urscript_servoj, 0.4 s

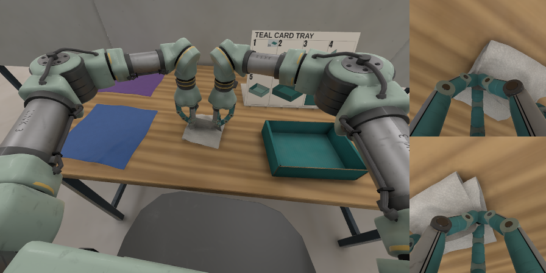R joints 98 4 -102 68 -109 99 -4, 562 21 844, 0 0 -100, -80 -59 0, 0, tips 0 -6 146, 3 3 147, -10 7 146. L joints 95 27 -95 85 -119 105 -3, 558 140 842, 0 0 -100, 89 -46 0, 1, tips 0 6 147, 5 -2 146, -11 -7 146. Torso joints 245. Base. Head 9 49. Camera 104 13 1277, 65 10 -75, 15 -99 0
servoj([1.7086, 0.0682, -1.7793, 1.1947, -1.9035, 1.7255, -0.0663]) # right
rq_move(255) # right
set_thumb([0.000, -0.006, 0.146]) # right
set_index([0.003, 0.003, 0.147]) # right
set_middle([-0.010, 0.007, 0.146]) # right
servoj([1.6508, 0.4761, -1.6643, 1.4873, -2.0831, 1.8385, -0.0501]) # left
rq_move(254) # left
set_thumb([0.000, 0.006, 0.147]) # left
set_index([0.005, -0.002, 0.146]) # left
set_middle([-0.011, -0.007, 0.146]) # left
set_torso([0.245])
set_base([0.000, 0.000, 0.0000])
set_head([0.1493, 0.8492])

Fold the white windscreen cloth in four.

servoj([1.7064, 0.0719, -1.7787, 1.2060, -1.9051, 1.7234, -0.0573]) # right
rq_move(225) # right
set_thumb([0.000, 0.011, 0.135]) # right
set_index([-0.021, -0.012, 0.127]) # right
set_middle([0.012, -0.006, 0.130]) # right
servoj([1.6480, 0.4797, -1.6641, 1.4959, -2.0843, 1.8367, -0.0452]) # left
rq_move(225) # left
set_thumb([0.000, -0.013, 0.134]) # left
set_index([-0.019, 0.012, 0.127]) # left
set_middle([0.012, 0.007, 0.130]) # left
set_base([0.000, 0.000, -0.0001])
set_head([0.1522, 0.8499])
